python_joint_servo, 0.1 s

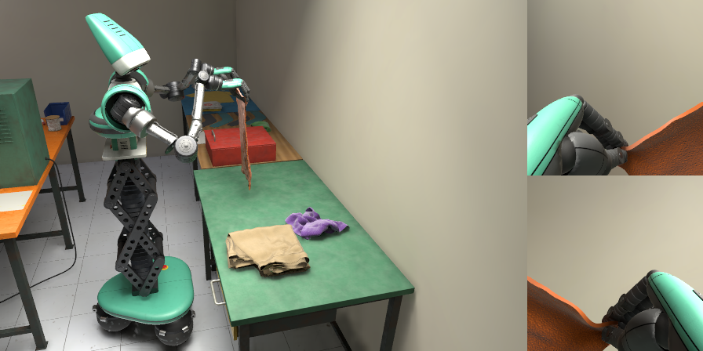R joints 52 30 -30 124 13 -91 40, 531 -134 1343, 57 0 -82, 82 -1 57, 0, tips 15 38 125, 21 52 126, 4 48 126, -12 47 121, -27 49 110. L joints 66 38 -46 122 20 -88 54, 535 110 1344, 57 0 -82, -82 1 -57, 0, tips 15 -42 125, 21 -52 126, 7 -49 126, -13 -47 122, -28 -49 110. Torso joints 422. Base. Camera 134 -1943 1841, 23 87 -43, 97 -25 1
right.servo_j([0.906, 0.517, -0.524, 2.167, 0.227, -1.593, 0.694])
right.gripper.move(0.000)
right.move_thumb(0.015, 0.038, 0.125)
right.move_index(0.021, 0.052, 0.126)
right.move_middle(0.004, 0.048, 0.126)
right.move_ring(-0.012, 0.047, 0.121)
right.move_little(-0.027, 0.049, 0.110)
left.servo_j([1.143, 0.666, -0.804, 2.131, 0.353, -1.535, 0.936])
left.gripper.move(0.000)
left.move_thumb(0.015, -0.042, 0.125)
left.move_index(0.021, -0.052, 0.126)
left.move_middle(0.007, -0.049, 0.126)
left.move_ring(-0.013, -0.047, 0.122)
left.move_little(-0.028, -0.049, 0.110)
torso.move(0.422)
base.move(0.000, 0.000, 0.000)

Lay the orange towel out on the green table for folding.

right.servo_j([0.867, 0.538, -0.516, 2.248, 0.224, -1.635, 0.712])
right.move_thumb(0.020, 0.075, 0.105)
right.move_index(0.019, 0.027, 0.114)
right.move_middle(0.005, 0.036, 0.119)
left.servo_j([1.125, 0.702, -0.809, 2.214, 0.358, -1.573, 0.973])
left.move_thumb(0.020, -0.080, 0.104)
left.move_index(0.019, -0.028, 0.114)
left.move_middle(0.005, -0.038, 0.119)
left.move_little(-0.028, -0.050, 0.110)
